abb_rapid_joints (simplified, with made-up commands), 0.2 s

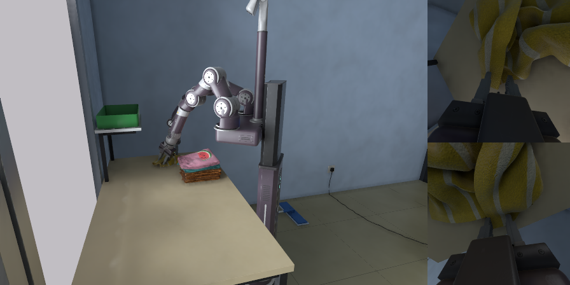R joints -11 67 24 54 0 35 -97, 541 -98 19, 0 0 -100, 95 30 0, 31. L joints -12 27 93 30 -23 -1 -62, 517 89 39, 49 -11 -87, -86 10 -50, 34. Torso joints 799. Base. Camera -328 1410 639, 34 -89 -30, -94 -35 0
T_ROB_R: MoveAbsJ [-10.7,67.2,24.2,53.7,0.0,34.6,-96.6], v10, fine, tool0;
T_ROB_R: g_MoveTo 31.4;
T_ROB_L: MoveAbsJ [-12.2,27.5,93.2,30.2,-22.9,-0.9,-62.0], v10, fine, tool0;
T_ROB_L: g_MoveTo 33.9;
Set_torso [799.4];
Set_base [0.0,0.0,0.0];

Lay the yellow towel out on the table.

T_ROB_R: MoveAbsJ [-10.8,69.5,23.2,51.8,-0.1,35.8,-96.4], v50, fine, tool0;
T_ROB_R: g_MoveTo 28.5;
T_ROB_L: MoveAbsJ [-12.0,29.9,93.6,27.1,-22.8,-1.4,-62.2], v80, fine, tool0;
Set_base [0.0,0.1,0.0];
